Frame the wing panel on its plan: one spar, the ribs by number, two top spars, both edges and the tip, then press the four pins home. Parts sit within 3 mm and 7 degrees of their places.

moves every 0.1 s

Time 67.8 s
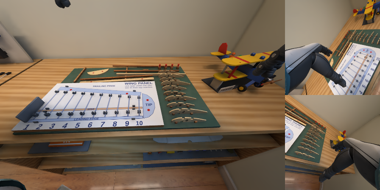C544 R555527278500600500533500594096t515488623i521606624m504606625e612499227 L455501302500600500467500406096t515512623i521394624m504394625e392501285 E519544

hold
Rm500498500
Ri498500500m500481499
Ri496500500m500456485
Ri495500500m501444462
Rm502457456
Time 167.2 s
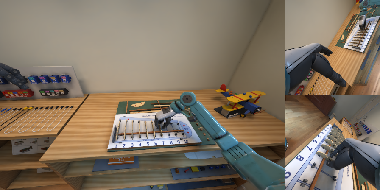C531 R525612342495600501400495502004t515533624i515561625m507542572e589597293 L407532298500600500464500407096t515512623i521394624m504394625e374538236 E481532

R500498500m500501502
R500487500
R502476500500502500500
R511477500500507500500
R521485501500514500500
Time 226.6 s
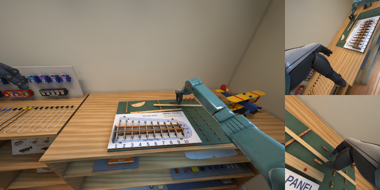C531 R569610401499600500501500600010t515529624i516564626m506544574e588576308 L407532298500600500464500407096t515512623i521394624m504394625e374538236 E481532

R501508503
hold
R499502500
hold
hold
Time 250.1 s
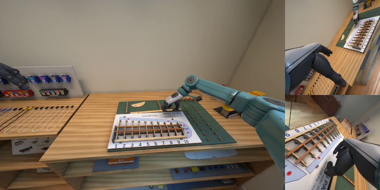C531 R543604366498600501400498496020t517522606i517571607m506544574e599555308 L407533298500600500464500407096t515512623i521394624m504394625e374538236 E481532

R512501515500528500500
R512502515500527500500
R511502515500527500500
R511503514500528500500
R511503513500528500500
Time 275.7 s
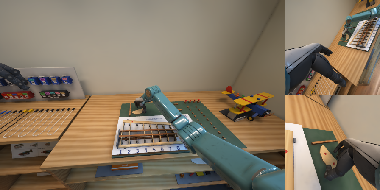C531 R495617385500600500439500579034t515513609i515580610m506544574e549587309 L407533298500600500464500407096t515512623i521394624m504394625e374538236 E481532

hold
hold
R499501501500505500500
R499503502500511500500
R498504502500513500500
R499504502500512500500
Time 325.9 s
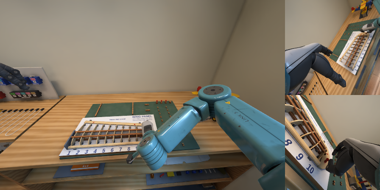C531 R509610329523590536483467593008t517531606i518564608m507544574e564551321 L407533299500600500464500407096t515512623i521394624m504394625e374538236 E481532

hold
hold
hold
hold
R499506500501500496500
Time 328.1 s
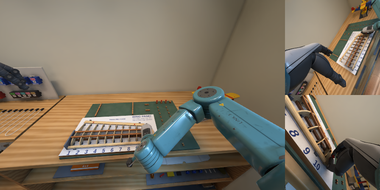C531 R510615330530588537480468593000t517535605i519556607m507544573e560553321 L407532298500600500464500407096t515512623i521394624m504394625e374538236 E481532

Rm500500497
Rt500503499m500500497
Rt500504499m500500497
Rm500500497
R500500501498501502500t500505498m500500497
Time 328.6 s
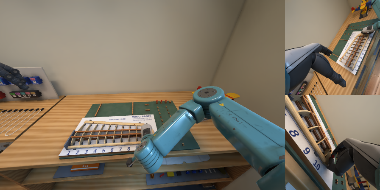C531 R510615330530588537480468593000t518535606i519555608m507544569e560553321 L407532298500600500464500407096t515512623i521394624m504394625e374538236 E481532

R501499502494501507500
R502499502490501510500i500496498m500500497
R503499502489501511500
R502499502490501511500m500500497e527493496
R502499502490501511500
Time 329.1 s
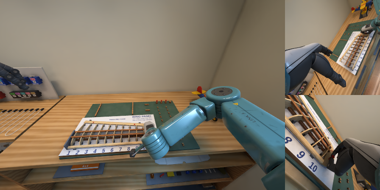C531 R510616330515596521487481597000t517535606i519555608m507544565e572552319 L407532298500600500464500407096t515512623i521394624m504394625e374538236 E481532

R502499503489501511500
R503500503489501511500m500501499
R503500502492501509500
R503499499
R502500498499500501500
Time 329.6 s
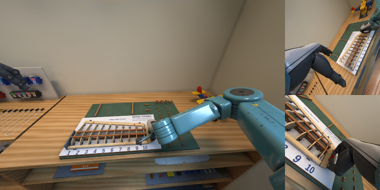C531 R511616331500600506490494599000t517535606i519555608m507545563e583551316 L407533299500600500464500407096t515512623i521394624m504394625e374538236 E481532

hold
R501500500
R500500500
hold
hold
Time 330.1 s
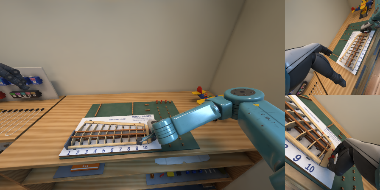C531 R511616330500600506490494599000t517535606i519555608m507545563e584551316 L407533299500600500464500407096t515512623i521394624m504394625e374538236 E481532

hold
hold
hold
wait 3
R500502501
R500503501500499500500
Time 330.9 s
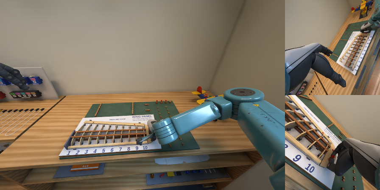C531 R511616331500600506490494599000t517535606i519555608m507545563e584551316 L407533299500600500464500407096t515512623i521394624m504394625e374538236 E481532

R501503500
R501503500
hold
R500502501
hold
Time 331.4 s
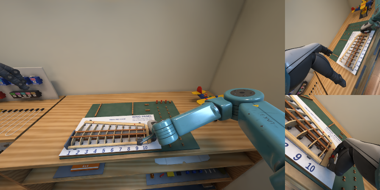C531 R511617331500600506489494599000t517535606i519555608m507545563e584552316 L407533299500600500464500407096t515512623i521394624m504394625e374538236 E481532

hold
R500502501i501495497
R500503501t501507497i502493496
hold
Ri501493496
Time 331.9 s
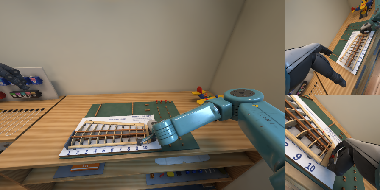C531 R511617331500600506489494599000t517535606i520555608m507545563e584552316 L407533299500600500464500407096t515512623i521394624m504394625e374538236 E481532

hold
hold
hold
hold
hold
R500505501t501511495i502490494
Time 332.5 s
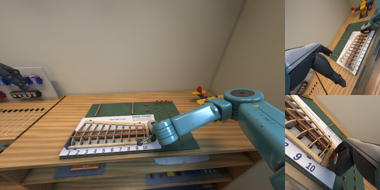C531 R511617331499600506489494599000t517535606i519555608m507545563e584552316 L407533299500600500464500407096t515512623i521394624m504394625e374538236 E481532

R500507501t502513494i503488493
R500509501
R500509501
R500508501
hold
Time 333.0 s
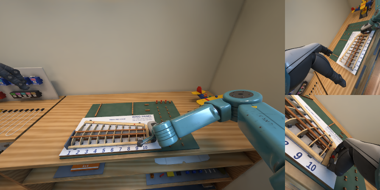C531 R511619331499600507489493599000t517535606i519555607m507545563e584553316 L407533299500600500464500407096t515512623i521394624m504394625e374538236 E481532

hold
R500504501t501507497i501494497
R500501501t500501500i500499500
Rt500499500i500501500
Rt500498500i500502500
R499501501t500497500i500503500
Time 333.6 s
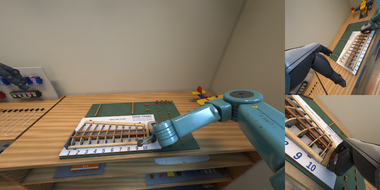C531 R511618331499600506489494599001t517534606i519555608m507545563e584553316 L407533299500600500464500407096t515512623i521394624m504394625e374538236 E481532

Rt500496500i499503500
Rt500495502i499504500
R500499500t500496501
R500491500t500495501i499505500m500499505
R501482502m500499506e504486500
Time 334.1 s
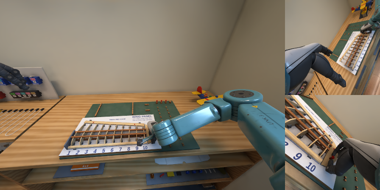C531 R511617331500600506489494599009t517528606i518561608m507545564e584552316 L407533298500600500464500407096t515512623i521394624m504394625e374538236 E481532

R507480515t501500500m500500506
R514484530500499500500t501503500m500500506
R520489545500498500500m500500505
R524492554501497500500m499499504
R526494558502497501500m499500502e519494489
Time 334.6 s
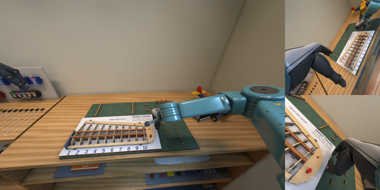C531 R519609348500600506487494599009t518529607i518563608m507544573e594547311 L407533298500600500464500407096t515512623i521394624m504394625e374538236 E481532

R527495559502497501500t500501500
R527497558501497500500m500500501
R527498558501497500500
R526499558501497500500
R526500558502497500500
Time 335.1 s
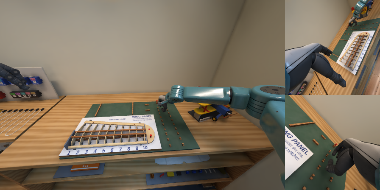C531 R533608380499600507481492598008t518530607i518564608m506543574e596546310 L407533299500600500464500407096t515512623i521394624m504394625e374538236 E481532

R526501559502497500500e482501510
R525503557502498500500
R521504549502498500500
R517506539501498500500
R512507531
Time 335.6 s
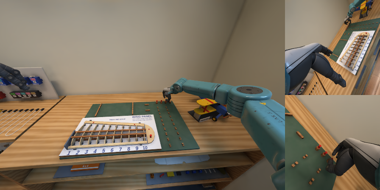C531 R546609408498600510477490597008t518531606i518564608m506543574e584550316 L407533299500600500464500407096t515512623i521394624m504394625e374538236 E481532

R508510522501499500500
R504510512
R502508504
R500505500
hold
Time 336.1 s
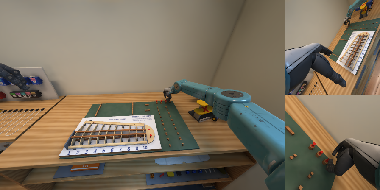C531 R548613414498599510476489596008t518531606i518564608m506543574e577554318 L407533299500600500464500407096t515512623i521394624m504394625e374538236 E481532

hold
hold
hold
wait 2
R501508501
R502515501500499501500
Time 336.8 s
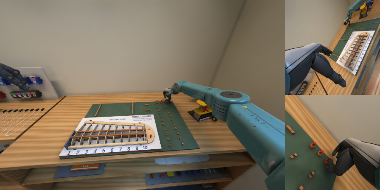C531 R548615414498599510476489596008t518531606i518564608m506543574e576555318 L407533299500600500464500407096t515512623i521394624m504394625e374538236 E481532

R502516500
R501511500500500500500
R500505500
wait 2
Rt500502500i500497500
Rt500505500i501495500
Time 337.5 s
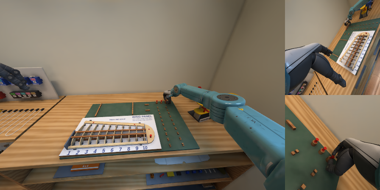C531 R549619414497599510475489596008t518531607i518563608m506543574e575558318 L407533299500600500464500407096t515512623i521394624m504394625e374538236 E481532

hold
Ri501495500
Ri500495500
Rt500501500i500495500
Rt500497500i500499500
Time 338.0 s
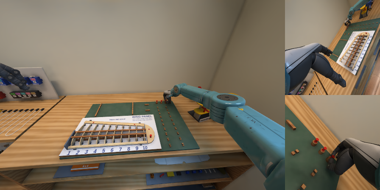C531 R549619414497599510475489596000t518535607i518556608m506543574e575558318 L407533299500600500464500407096t515512623i521394624m504394625e374538236 E481532

Rt500500498i500499498m500500499
Rt501503497i501497497m500500497
Ri501496498
Rt500503499m500500497
Rm500500497
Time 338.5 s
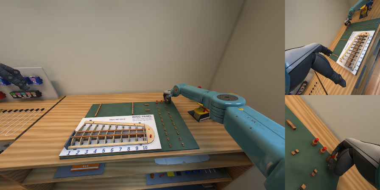C531 R549619414497599510475489596000t518535605i519555607m506543571e575558318 L407533299500600500464500407096t515512623i521394624m504394625e374538236 E481532

Rt500504499i500496498m500500497
Rm500500497
Rm500500497
hold
R500496500m500500497
